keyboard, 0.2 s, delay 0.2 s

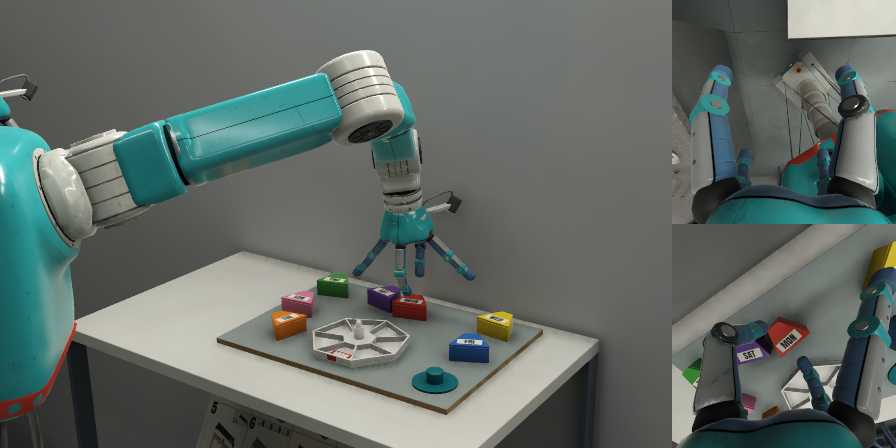R 108 552 1403, 12 99 6, -38 10 -92, 50, tips 0 -32 123, 95 0 110, 0 32 123, -95 0 110. L -530 340 1357, 0 100 0, 100 0 10, 126, tips 0 73 123, 73 0 123, 0 -73 123, -73 0 123. Base. Camera 621, -1 31 95, 100 3 0

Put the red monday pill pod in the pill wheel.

-
